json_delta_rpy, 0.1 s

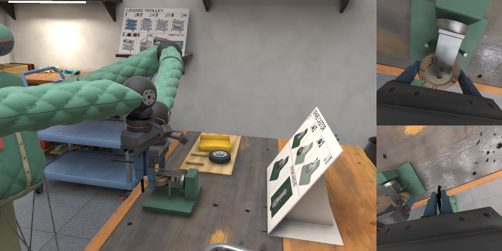R 729 9 174, 0 0 -100, 10 -99 0, 12. L 664 173 70, 1 0 -100, 27 -96 0, 89. Camera 1207 -605 557, -46 83 -31, 87 49 1

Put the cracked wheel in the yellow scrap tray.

{"right": {"grip": 0.00}, "left": {"position": {"x": -15.7, "y": -3.0, "z": 0.5}, "grip": 0.72}}
